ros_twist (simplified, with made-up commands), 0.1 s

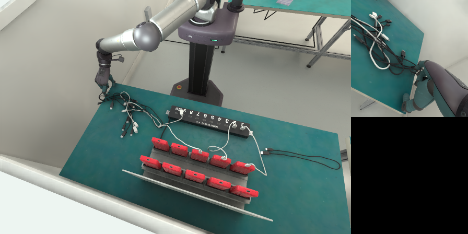R 439 -434 5, 9 1 -100, 100 -1 9, 34, tips 14 17 113, 15 89 116, 6 43 73, -10 40 64, -22 39 59. Base. Camera 865 134 754, -42 -18 -89, -29 96 -6

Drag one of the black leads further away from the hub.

twist: {linear: {x: -0.024, y: 0.004, z: 0.040}, angular: {x: 0.00, y: 0.00, z: 0.00}}
gripper: {position: 0.052}
thumb: {thumb_x: -0.004, thumb_y: -0.024, thumb_z: 0.010}
index: {index_x: 0.000, index_y: 0.000, index_z: 0.000}
middle: {middle_x: 0.000, middle_y: 0.000, middle_z: 0.000}
ring: {ring_x: 0.000, ring_y: -0.001, ring_z: 0.018}
little: {little_x: 0.000, little_y: 0.000, little_z: 0.000}
cmd_vel: {linear: {x: 0.000, y: 0.000}, angular: {z: 0.00}}
